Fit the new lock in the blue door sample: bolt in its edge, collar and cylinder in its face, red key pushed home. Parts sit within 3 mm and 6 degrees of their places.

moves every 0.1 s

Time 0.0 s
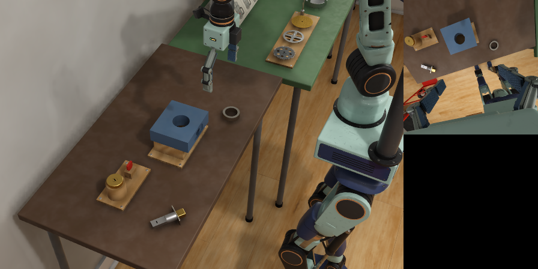C546 R508749546500600500547500588138e591650539

hold
B500502500
B500507500
B499513500
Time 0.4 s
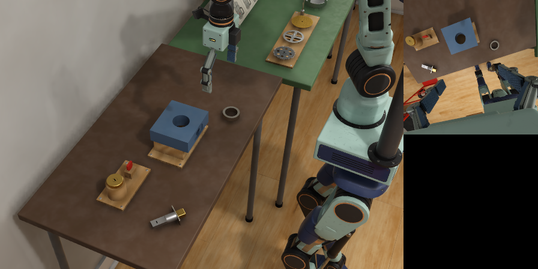C546 R507749544500600500547500588138e590650538

B498520500
B498526500
B498530500
B498532500
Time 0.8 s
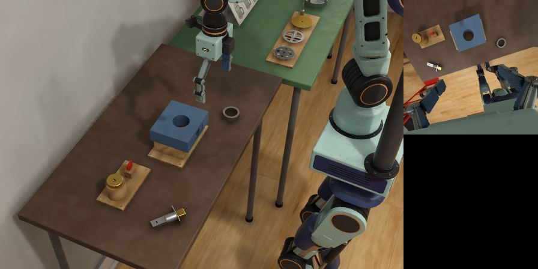C546 R502749533500600500547500588138e586650528

B498534500
B498534500
B498533501
B498530501
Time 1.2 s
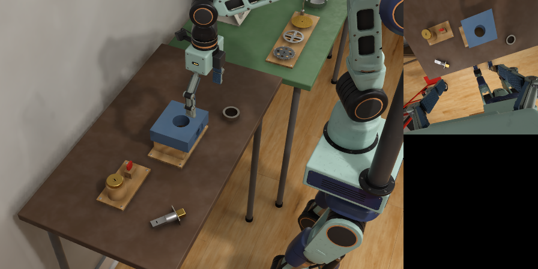C546 R496749520500600500547500588138e580650515

B498526500
B499521500
B499515500
B500509500
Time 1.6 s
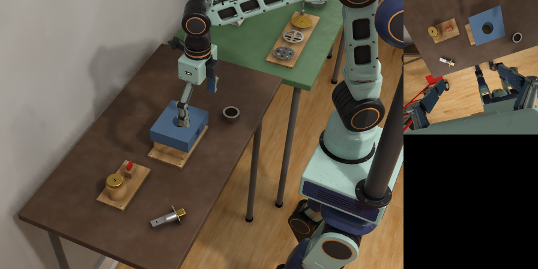C546 R493749512500600500547500588138e576650506

hold
hold
hold
hold
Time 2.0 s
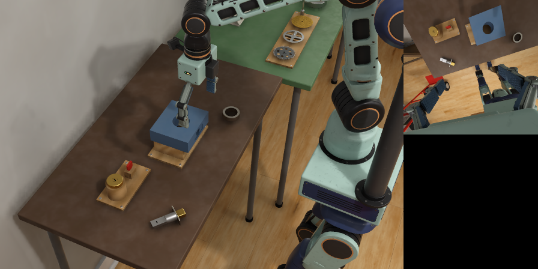C546 R493749512500600500547500588138e575650505

hold
R499504498500498500496
R498510495500495500486
R496520489500491500500
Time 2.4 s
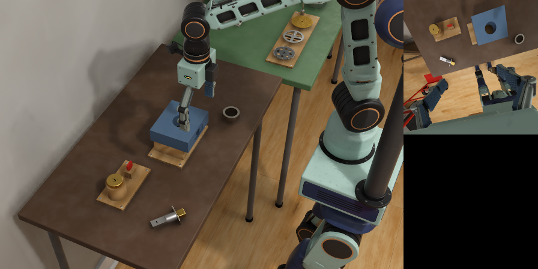C546 R492752511500600500542500591127e574651505

R494527485500487500478
R492532482500484500500
R492536480500483500479
R492537479500483501500
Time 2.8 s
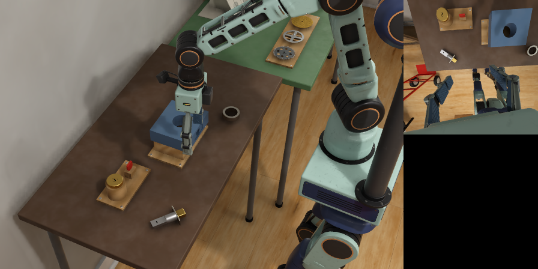C546 R489767502501600500519500598099e566653503

R492536480500483501480
R492536480500483501500
R492537480500483500480
R492537480500482500500
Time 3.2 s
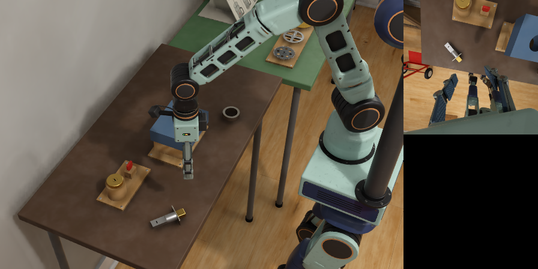C546 R485783494501600500493500600074e555657500

R492536480500482501480
R492536480499483501500
R492536480499483501484
R493537484500485501500
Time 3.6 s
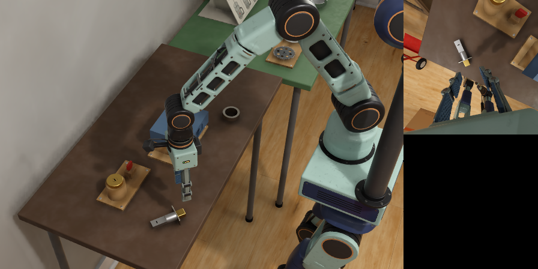C546 R482799485500600500467500594050e543664497

R495536487500487500500
R497528492500492500500
R499517498500496501500
R501507500
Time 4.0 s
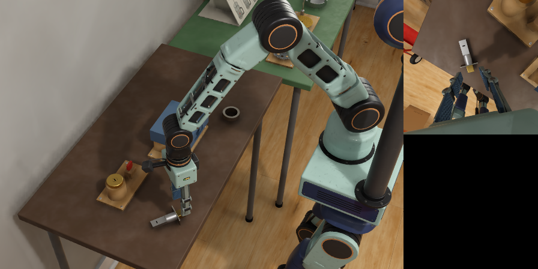C546 R481810482500600500457500590051e535671495

hold
hold
R500500500
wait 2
R500506500500500500495
R500512500500500500487
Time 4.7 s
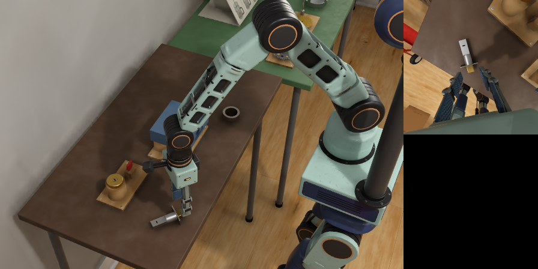C546 R481811482500600500457500590049e534672495

R499518500
R500520500500500500493
R500518500
R501515500
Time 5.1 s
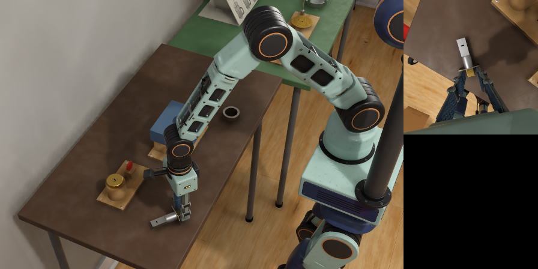C546 R481819482500600500457500590034e530676494

R500508500
hold
hold
R500500500500500500477
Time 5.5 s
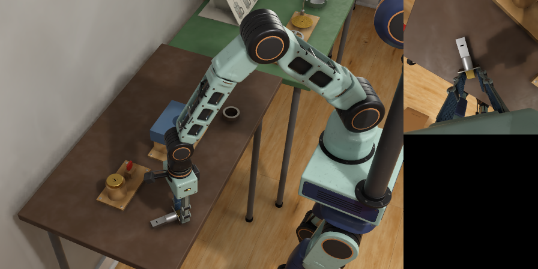C546 R481821482500600500457500590034e528677493

hold
hold
hold
hold
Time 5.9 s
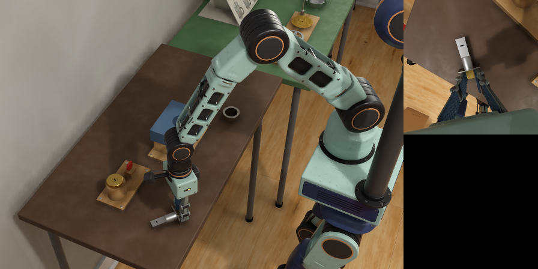C546 R481821482500600500457500590022e528677493

hold
hold
hold
R500492500
R501485501500501500500
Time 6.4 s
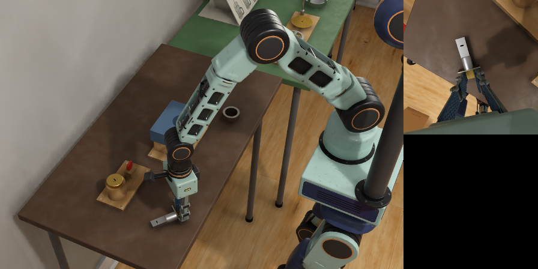C546 R481820482500600500457500590021e529677494

R506481507500505500500
R513482515499510500500
R521484526499514500500
R528488535500516500500
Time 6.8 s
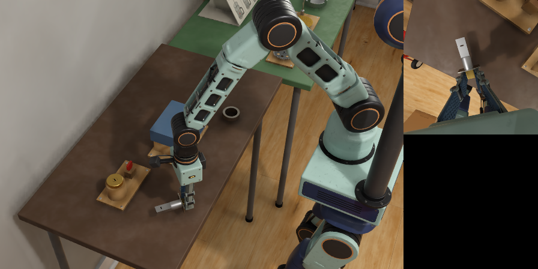C546 R486812489500600500469500595021e536670497

R531490537500517500500
R531490537500517500500
R531490538500517500500
R531490538500517500500
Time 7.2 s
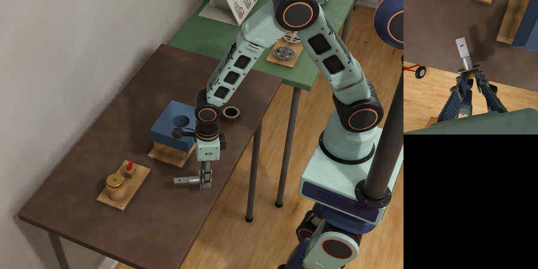C546 R500808505499600499495501600021e546662504

R531491537500517500500
R530491538501517500500
R528492538501517500500
R524494539501517500500
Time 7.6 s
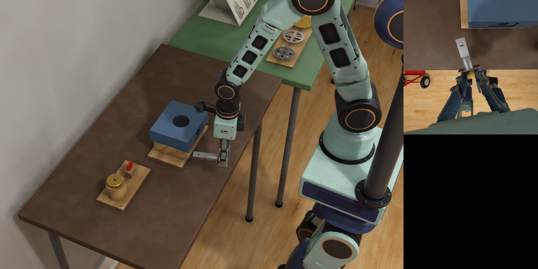C546 R513804522498600500521500598021e556657510

R518497537500516500500
R512499533500514499500
R503500523501509499500e496502503
R495501514501505500500e492503499
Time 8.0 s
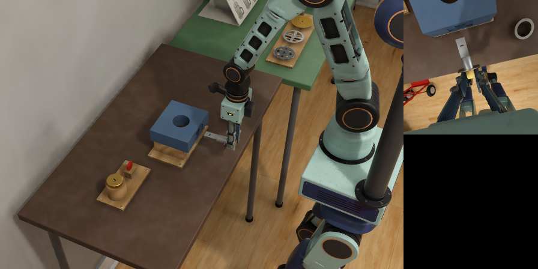C546 R518803535498600500540501592021e557657515

R494501505e494503499
hold
hold
hold
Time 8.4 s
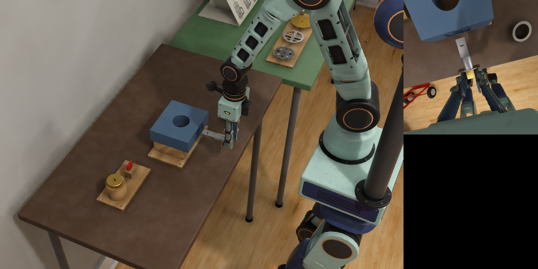C546 R517804537498600501542500591021e556657515

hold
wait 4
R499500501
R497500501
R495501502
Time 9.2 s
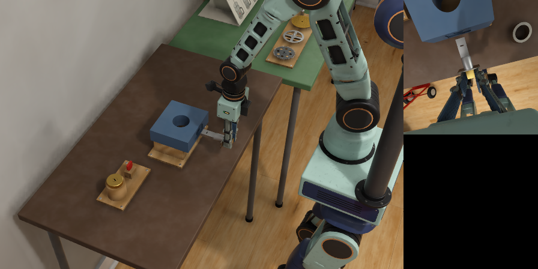C546 R516804537498600501542500591021e555657515

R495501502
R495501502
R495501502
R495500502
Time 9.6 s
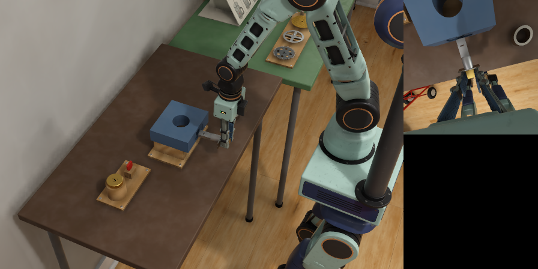C546 R514804538498600501542500591021e553658515

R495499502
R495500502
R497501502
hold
